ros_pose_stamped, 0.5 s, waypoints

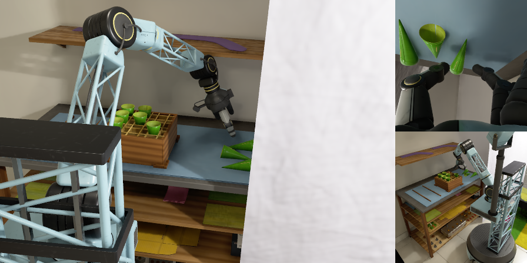R 755 -365 106, 4 -44 -90, 98 17 -4, 49, tips 0 -37 176, 30 125 157, 0 35 178, -30 123 158. Base. Camera -720 -345 781, 90 7 -43, 9 -99 4
pose: {position: {x: 0.7553, y: -0.3655, z: 0.1055}, orientation: {x: 0.624, y: 0.748, z: -0.161, w: 0.162}}
gripper: {position: 0.0493}
thumb: {thumb_x: 0.0000, thumb_y: -0.0373, thumb_z: 0.1759}
index: {index_x: 0.0303, index_y: 0.1247, index_z: 0.1568}
middle: {middle_x: 0.0000, middle_y: 0.0352, middle_z: 0.1780}
ring: {ring_x: -0.0303, ring_y: 0.1231, ring_z: 0.1585}
base: {forward: 0.0000, left: 0.0000, turn_left: 0.000}

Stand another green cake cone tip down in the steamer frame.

pose: {position: {x: 0.7539, y: -0.4349, z: 0.0853}, orientation: {x: 0.703, y: 0.664, z: -0.184, w: 0.175}}
thumb: {thumb_x: 0.0000, thumb_y: -0.0374, thumb_z: 0.1758}
index: {index_x: 0.0303, index_y: 0.1243, index_z: 0.1570}
ring: {ring_x: -0.0303, ring_y: 0.1254, ring_z: 0.1569}
base: {forward: 0.0007, left: 0.0000, turn_left: 0.000}
